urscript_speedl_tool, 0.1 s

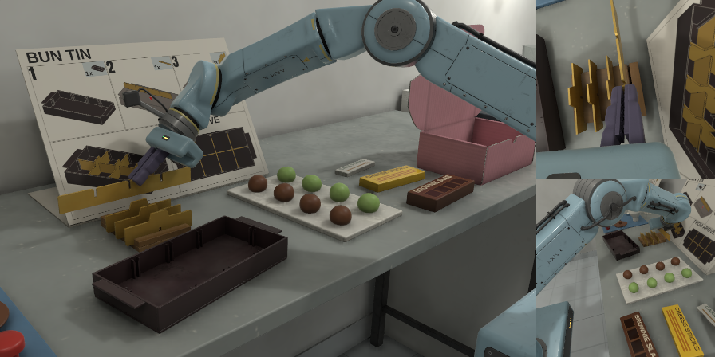R -204 292 839, -57 65 -50, -66 0 75, 2. Camera 369, 0 33 94, 100 -2 0

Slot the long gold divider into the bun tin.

speedl(in_tool([0.054, -0.146, -0.028, 0.10, 0.00, -0.09]), a=5)
rq_move(255)
